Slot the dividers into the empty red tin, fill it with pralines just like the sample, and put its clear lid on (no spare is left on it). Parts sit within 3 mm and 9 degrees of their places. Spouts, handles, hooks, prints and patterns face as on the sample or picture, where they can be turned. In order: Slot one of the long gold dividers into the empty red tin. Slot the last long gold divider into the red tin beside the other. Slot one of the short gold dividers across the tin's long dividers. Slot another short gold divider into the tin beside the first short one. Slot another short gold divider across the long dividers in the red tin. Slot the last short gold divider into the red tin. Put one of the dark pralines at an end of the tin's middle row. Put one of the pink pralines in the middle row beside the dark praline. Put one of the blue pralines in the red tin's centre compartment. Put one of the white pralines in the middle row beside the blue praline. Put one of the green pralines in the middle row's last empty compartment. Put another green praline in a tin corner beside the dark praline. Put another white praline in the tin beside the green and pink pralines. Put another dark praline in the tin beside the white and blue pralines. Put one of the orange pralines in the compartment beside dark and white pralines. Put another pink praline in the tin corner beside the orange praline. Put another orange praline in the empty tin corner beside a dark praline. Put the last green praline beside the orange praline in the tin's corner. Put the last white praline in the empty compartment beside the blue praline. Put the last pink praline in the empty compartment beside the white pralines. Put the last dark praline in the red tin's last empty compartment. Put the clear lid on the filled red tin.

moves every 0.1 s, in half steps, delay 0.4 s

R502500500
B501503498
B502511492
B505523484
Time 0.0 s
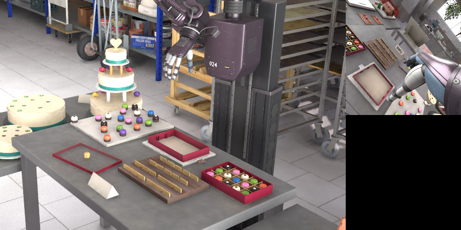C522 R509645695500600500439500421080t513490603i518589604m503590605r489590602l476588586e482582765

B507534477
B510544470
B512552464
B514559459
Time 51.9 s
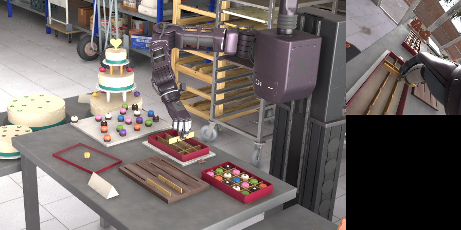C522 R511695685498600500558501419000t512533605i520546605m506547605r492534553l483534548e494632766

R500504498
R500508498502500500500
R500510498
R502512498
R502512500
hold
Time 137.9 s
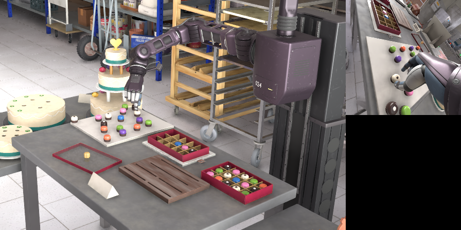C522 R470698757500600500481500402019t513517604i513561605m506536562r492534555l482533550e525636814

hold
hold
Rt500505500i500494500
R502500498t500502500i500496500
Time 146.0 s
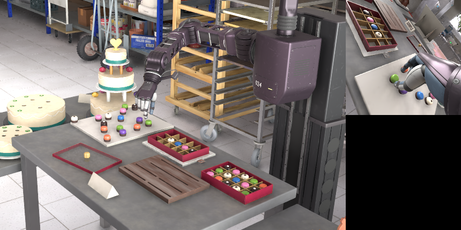C522 R481696733500600500459500409019t513517604i513561606m505536562r492534555l482533550e521637811

R502520498
R502514498
R502508498
hold
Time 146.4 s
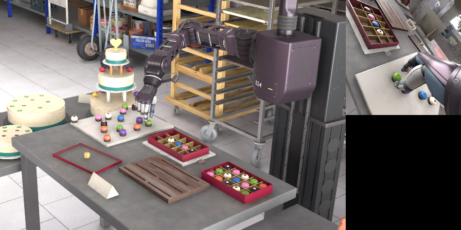C522 R481700733500600500459500409019t513517604i513561606m505536562r492534555l482533550e521638811

hold
Rt500506500i500494500
Rt500511500
Rt500508500i500494500
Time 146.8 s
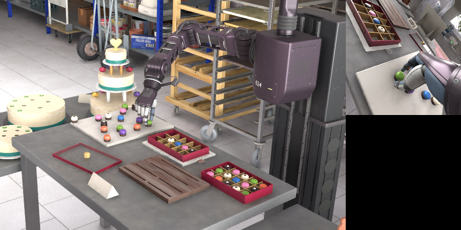C522 R481702733500600500459500409019t513517604i513561606m505536562r492534555l482533550e520638810

Ri500494500
Rt500500499i500494498r500500499l500500499
Rm500500499r500500498
Rt500502499i500496498m500500498l500500498
R502496498i500498499
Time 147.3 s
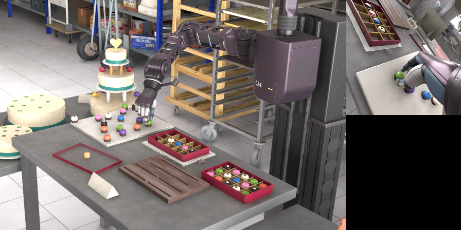C522 R481702733500600500459500409010t513524605i513557606m505536562r492534555l482533550e520638810

R502494498
R502490498
R502488500
R502486500
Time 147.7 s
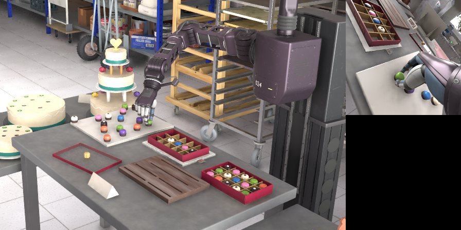C522 R481702733500600500459500409011t512521604i513554605m505536561r492534554l482533549e520638810

R502486498
R502490498
hold
hold
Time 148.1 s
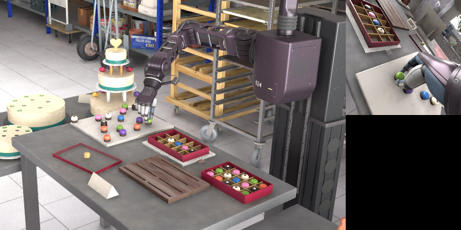C522 R481700733500600500459500409011t512522604i513555605m505536560r492534553l482533548e521638811

hold
R500482498
R502468496
R507464484
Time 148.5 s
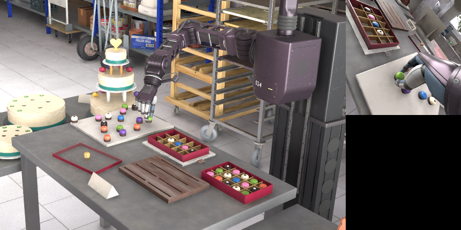C522 R482699733500600500459500409011t512522604i513555605m505536560r492534553l482533548e521638811

R516476467
R527484443502498500500
R536492424502496500500e458504462
R542496414500494500500e451502450
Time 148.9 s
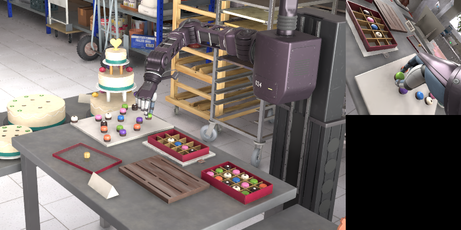C522 R482694732500600500459500409011t512522604i513555605m505536560r492534553l482533548e521637811

R540498416e453508446
R538502424500496500500e457510448
R533504436500496500500
R527508449
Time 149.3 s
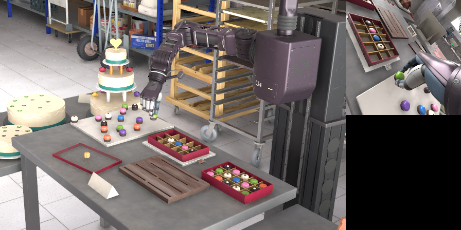C522 R488692719500600500461500408011t512522604i513555605m505536560r492534553l482533548e514638804

R520514461
R513526475
R507534488
R504534496
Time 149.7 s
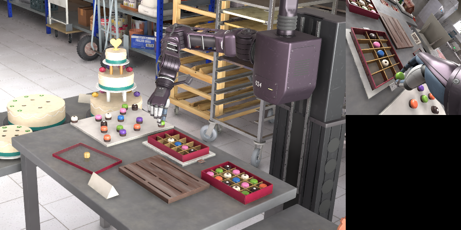C522 R494693706500600501463500407011t512522604i513555605m505536560r492534553l482533548e506640794

R502526500
R502516500
hold
hold
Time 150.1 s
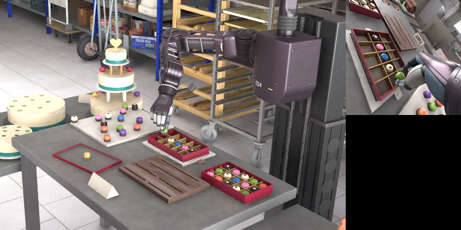C522 R496699703500600500463500407011t512522604i513555605m505536560r492534553l482533548e504643790

hold
Rt500502500i500499500
Rt499500500i500499500
Rt500498500i500502500
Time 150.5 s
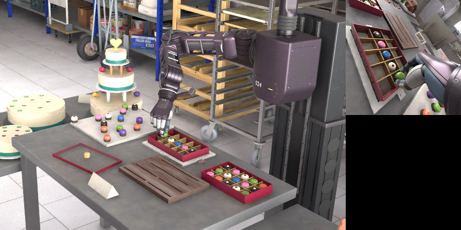C522 R496701703500600500463500407011t512522604i513555605m505536560r492534553l482533548e504644790

Rt500497500i500503500
hold
Rm500500501
Ri500502500r500500501l500500501
Rm500500502r500500502
R502498500
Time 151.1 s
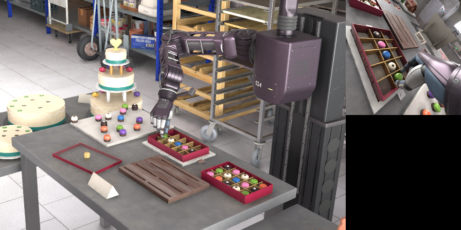C522 R496701703500600500463500407015t512519605i513557605m505536560r492534553l482533548e504644790

R502496500l501500501
R502486498t501499500i500502500
R500470498
R494462500t500499500
R482464507
R461476516500498500500
